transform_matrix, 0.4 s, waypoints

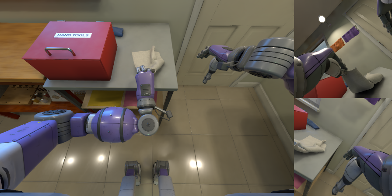R 466 -228 973, 17 11 -98, 98 2 17, 96, tips 15 -12 123, 22 106 124, 4 106 125, -13 107 121. L 459 3 958, 90 9 -42, -42 -4 -91, 0, tips 14 -43 124, 22 -52 126, 2 -48 125, -13 -47 122. Base. Head 0 62. Camera 142 0 1317, 47 0 -88, 0 -100 0
right matrix: -0.035 0.985 0.171 0.466 0.994 0.016 0.108 -0.228 0.103 0.174 -0.979 0.973; gripper: 0.096; thumb: 0.015 -0.012 0.123; index: 0.022 0.106 0.124; middle: 0.004 0.106 0.125; ring: -0.013 0.107 0.121
left matrix: 0.100 -0.419 0.903 0.459 -0.995 -0.040 0.092 0.003 -0.002 -0.907 -0.421 0.958; gripper: 0.000; thumb: 0.014 -0.043 0.124; index: 0.022 -0.052 0.126; middle: 0.002 -0.048 0.125; ring: -0.013 -0.047 0.122
base: 0.000 0.000 0.000
head: 0.001 1.082

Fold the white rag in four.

right matrix: -0.035 0.985 0.171 0.465 0.994 0.016 0.107 -0.228 0.103 0.174 -0.979 0.973; thumb: 0.016 -0.012 0.123; index: 0.021 0.106 0.124; ring: -0.012 0.107 0.121
left matrix: 0.101 -0.421 0.901 0.460 -0.995 -0.039 0.093 0.004 -0.004 -0.906 -0.423 0.961; thumb: 0.019 -0.074 0.108; index: 0.019 -0.031 0.116; middle: 0.005 -0.038 0.120
